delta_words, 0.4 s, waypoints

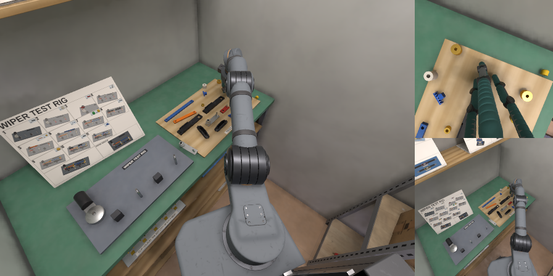R 126 696 904, 4 89 45, 90 -23 37, 43. Camera 732, 0 79 61, 100 0 0

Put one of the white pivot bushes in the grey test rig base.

R right 0 tipaway 0 close 40
